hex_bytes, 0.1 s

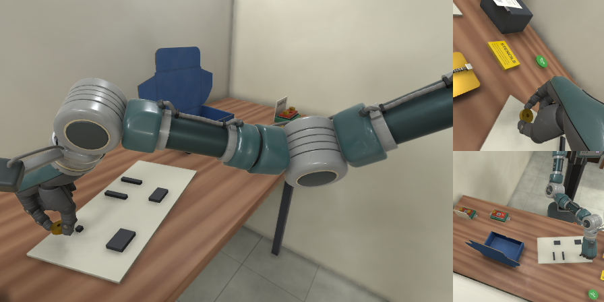R -260 301 293, 0 100 1, -97 0 24, 10, tips 15 29 124, 15 64 126, 6 44 66, -10 41 59, -21 40 53. Base. Camera 345, 2 46 89, 100 -5 0

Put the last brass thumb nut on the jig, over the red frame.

800800800800800800FFF8098107FE8007F27F38008027F2800800800800800800800800800
